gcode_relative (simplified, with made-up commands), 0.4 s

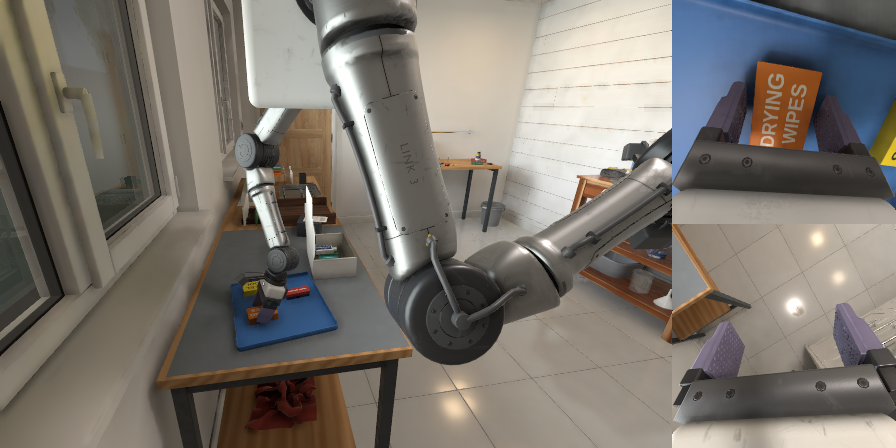R 469 -176 412, 23 57 -79, 97 -23 11, 94. L -169 185 27, -40 -15 -90, -34 94 0, 71. Base. Camera 16 -618 605, 4 94 -35, 100 -4 2

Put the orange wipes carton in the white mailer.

T2 G91 G1 X0.0 Y0.0 Z0.0 A0.0 B0.0 C0.0 S51.8
